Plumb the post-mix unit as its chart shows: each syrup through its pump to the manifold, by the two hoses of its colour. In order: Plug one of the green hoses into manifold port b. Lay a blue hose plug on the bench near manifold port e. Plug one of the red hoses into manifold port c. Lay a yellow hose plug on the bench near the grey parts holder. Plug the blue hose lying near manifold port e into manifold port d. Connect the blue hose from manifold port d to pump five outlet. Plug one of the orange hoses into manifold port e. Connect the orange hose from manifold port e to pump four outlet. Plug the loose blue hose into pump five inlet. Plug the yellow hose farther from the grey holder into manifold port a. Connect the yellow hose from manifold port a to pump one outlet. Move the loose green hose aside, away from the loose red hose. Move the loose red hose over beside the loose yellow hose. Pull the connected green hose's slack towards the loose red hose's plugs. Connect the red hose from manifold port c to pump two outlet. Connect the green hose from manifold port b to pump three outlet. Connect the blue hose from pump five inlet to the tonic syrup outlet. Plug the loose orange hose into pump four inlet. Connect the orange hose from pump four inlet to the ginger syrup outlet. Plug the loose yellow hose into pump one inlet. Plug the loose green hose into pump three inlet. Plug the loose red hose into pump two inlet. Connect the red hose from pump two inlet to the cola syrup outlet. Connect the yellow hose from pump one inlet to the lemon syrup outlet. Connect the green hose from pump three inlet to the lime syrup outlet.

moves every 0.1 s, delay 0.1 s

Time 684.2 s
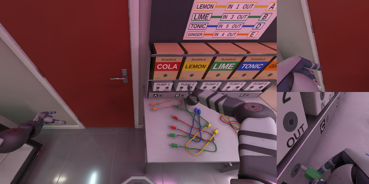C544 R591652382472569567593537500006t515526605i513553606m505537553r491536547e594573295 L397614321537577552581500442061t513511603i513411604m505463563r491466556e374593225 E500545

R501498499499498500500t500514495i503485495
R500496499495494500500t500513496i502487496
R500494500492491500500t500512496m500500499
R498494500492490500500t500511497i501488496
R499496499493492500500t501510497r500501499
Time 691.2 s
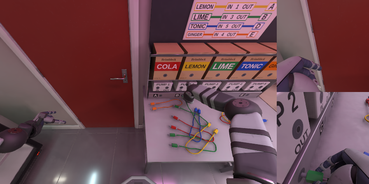C544 R591650386479571567592538488004t508528604i515551606m505538553r491537546e587573300 L397614321537577552581500442061t513511603i513411604m505463563r491466556e373593225 E500545

Rt507526489i504474487
Rt507523490i504477489
Rt507520492i504479491
Rt508517494i503481492
R499499500501500500500t508520492i504479490r500499501
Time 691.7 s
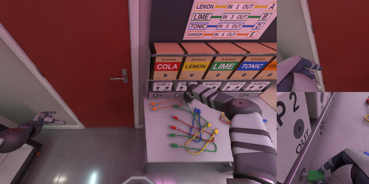C544 R591650386479571568592539488002t507530603i513550605m505538553r491537546e587573300 L397614321537577552581500442061t513511603i513411604m505463563r491466556e374593225 E500545

R498499500504501500500t510533482i507467479m500500501e503504499
R498499501508503500500t512542471i510459467e505506498
R497499501510504500500t513542470i511459466
R495499502512504500500t513542470i510458465
R495498503515505500500m500500499
